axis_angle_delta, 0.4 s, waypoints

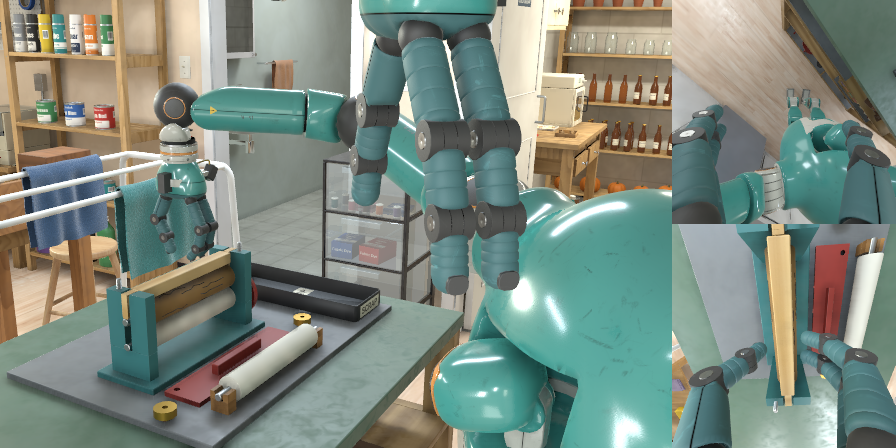R 388 -623 1059, 0 0 -100, -71 70 0, 37, tips 0 -28 145, 12 26 147, -12 26 146. L 316 195 1325, 0 0 -100, 0 -100 0, 126, tips 0 75 145, 12 -74 147, -12 -74 147. Base. Camera 449 521 1416, -26 -93 -27, -96 27 1

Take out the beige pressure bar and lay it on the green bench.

right position: 0.0 0.0 -3.7; rotation: 0.22 -0.95 -0.23 0.1; gripper: 3.8; thumb: 0.0 0.0 0.0; index: 0.0 0.1 0.0; middle: 0.0 0.0 0.0
